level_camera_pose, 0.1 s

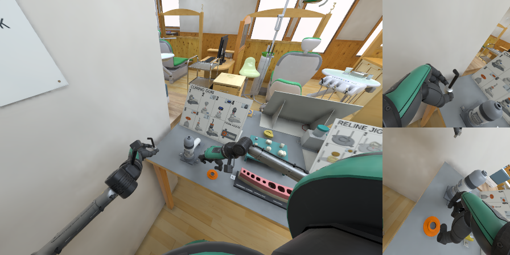R 95 553 351, 1 100 0, -87 0 50, 27, tips 17 17 106, 16 76 108, 6 43 74, -9 40 66, -22 39 59. L -163 433 360, 50 57 65, 79 1 -62, 9, tips 15 -30 125, 15 -65 125, 7 -45 65, -10 -42 58, -22 -41 53. Base. Head -20 40. Camera 611, 0 65 76, 100 0 0
R524638338501600500413500550027t500500500i500500500m500500500r500500500l500500500 L459608340550557565579501438009t500500500i500500500m500500500r500500500l500500500 B500500500 E500500

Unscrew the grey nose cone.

R519627342501600500423500564027l500500499 L459608340550557565579501438000t501494498i501506499
